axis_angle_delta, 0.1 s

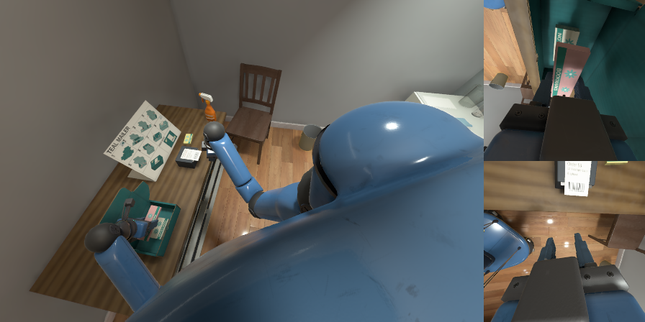R 542 -176 181, 30 4 -95, 82 -51 24, 40. L 430 193 124, 31 -21 -93, 69 72 7, 44. Base. Camera 87 -39 821, 45 -31 -84, -57 -82 0

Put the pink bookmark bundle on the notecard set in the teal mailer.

right position: 0.0 0.0 0.0
left position: -0.4 0.3 -2.0; rotation: -0.04 1.00 0.00 5.0; gripper: 4.1
base: 0.0 0.0 0.0
